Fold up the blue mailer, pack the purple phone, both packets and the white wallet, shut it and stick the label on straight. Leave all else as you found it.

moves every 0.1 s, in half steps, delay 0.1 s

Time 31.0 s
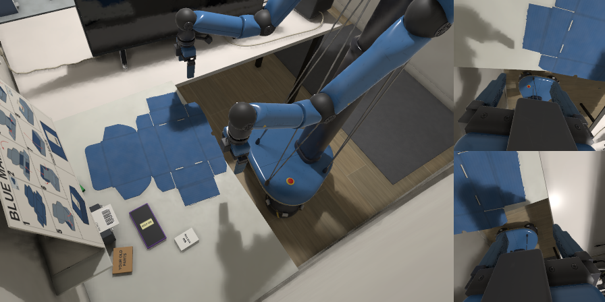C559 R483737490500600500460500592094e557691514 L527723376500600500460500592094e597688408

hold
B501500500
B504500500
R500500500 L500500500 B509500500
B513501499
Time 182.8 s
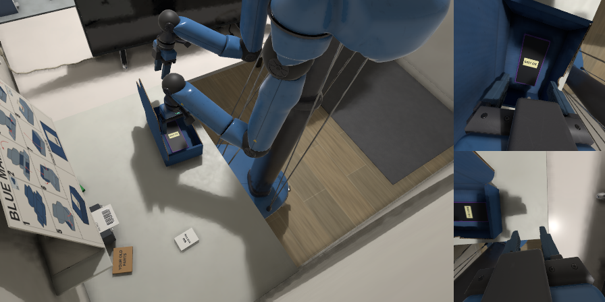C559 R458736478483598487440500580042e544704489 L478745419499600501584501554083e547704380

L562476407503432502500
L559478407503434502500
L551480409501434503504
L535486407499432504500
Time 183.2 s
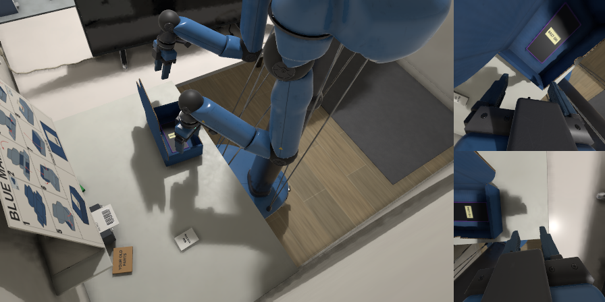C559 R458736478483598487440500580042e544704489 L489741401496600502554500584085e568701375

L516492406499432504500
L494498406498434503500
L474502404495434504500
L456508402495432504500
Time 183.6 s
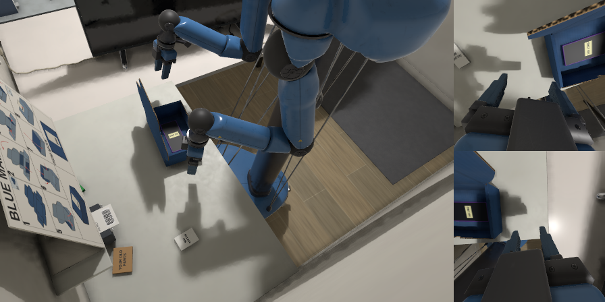C559 R458736478483598487440500580042e544704489 L495738381492600500506500600089e577699383

L444514401495432504500
L440514403493434503500
L440514403493434503500
L440514400495432504500
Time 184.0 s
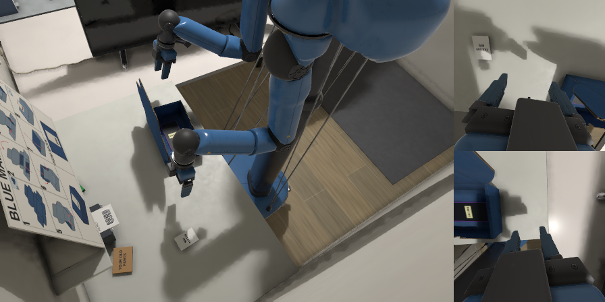C559 R458736478483598487440500580042e544704489 L483740357491599492451502587089e562703387

L439514402495434504500
L439512402494434505500
L440512403494432505500
L440514403495432504500
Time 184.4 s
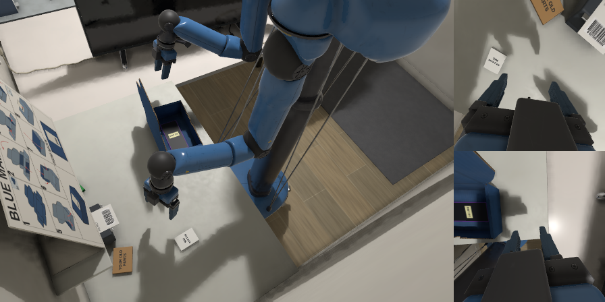C559 R458736478483598487440500580042e544704489 L472743339494599486419503558089e543704380

L440514403495434504500
L444512405495436504500
L449510416495442504500
L467506446496462502500
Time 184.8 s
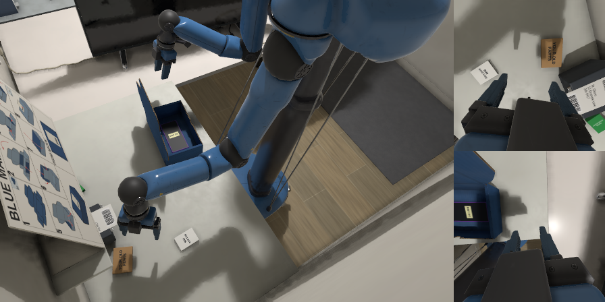C559 R458736478483598487440500580042e544704489 L458747315500598481400501505089e525701368

L485500475496484502500
hold
L500498500
L500500500500500500500
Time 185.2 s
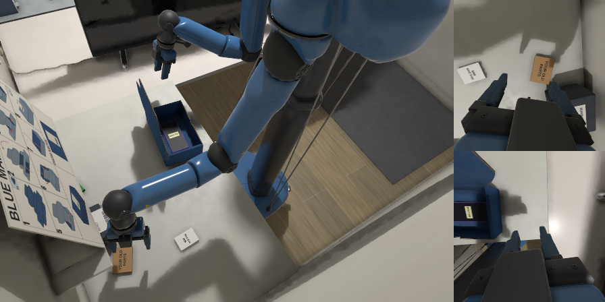C559 R458736478483598487440500580042e544704489 L453748308503598479401500487089e518698364

hold
L498504499
L492524494
L485546487
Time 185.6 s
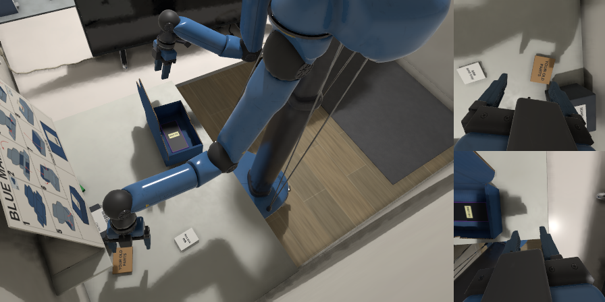C559 R458736478483598487440500580042e544704489 L453748308503598479401500487089e518698364

L482556483
L480556484
L469544478
L463532477
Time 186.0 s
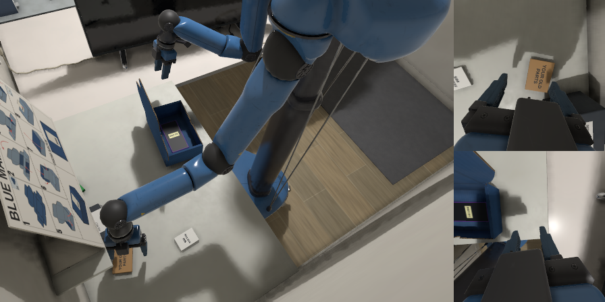C559 R458736478483598487440500580042e544704489 L449760305503598479401500487089e514696361

L476528486
L493530495
L500520500
hold
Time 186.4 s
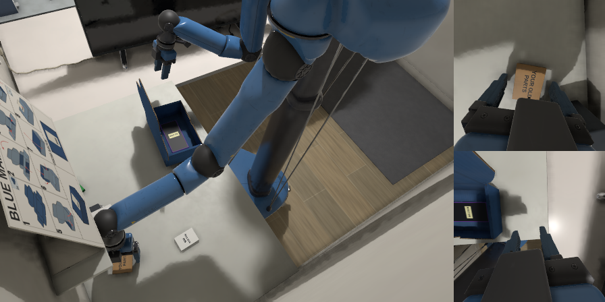C559 R458736478483598487440500580042e544704489 L444767301503598479401501487089e507692356

hold
L502498501500498500464
L500500500
L500500500
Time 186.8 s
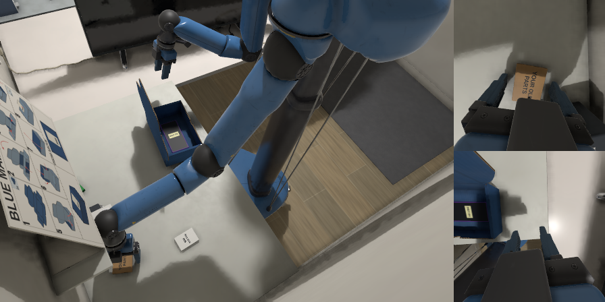C559 R458736478483598487440500580042e544704489 L444768302503598479401500487089e507692356

hold
hold
hold
hold
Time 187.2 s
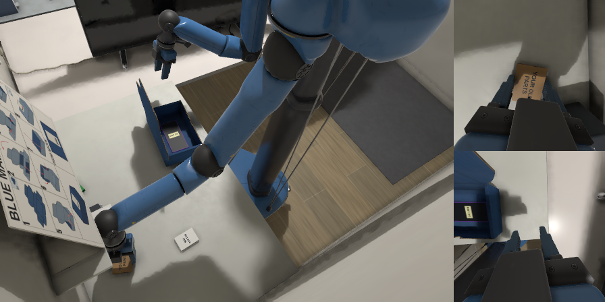C559 R458736478483598487440500580042e544704489 L444768301503598479401500487060e507692356

hold
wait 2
L507482505
L516462509
L529442518
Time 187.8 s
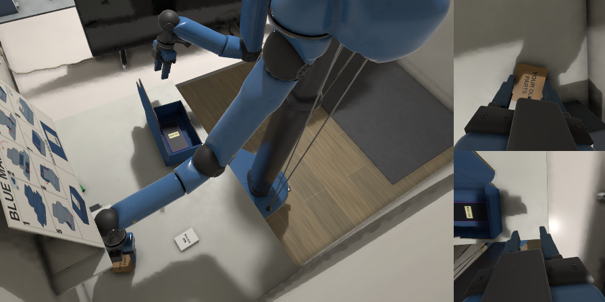C559 R458736478483598487440500580042e544704489 L444766302503598479401500487059e508693357

L544430528500502500500
L549428541500506500500
L550436554501512498500
L553456575501522498500
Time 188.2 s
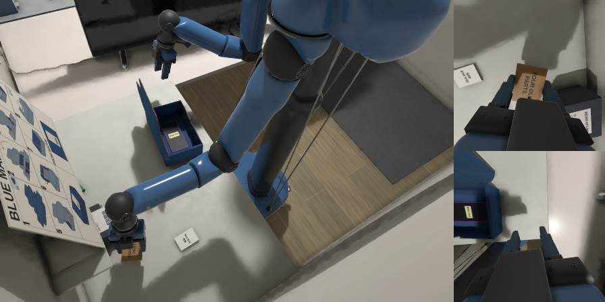C559 R458736478483598487440500580042e544704489 L454750309501598479401499490059e519699364

L560474592501530498500
L563482602501534498500
L566484606501536498500
L566486606500536500500
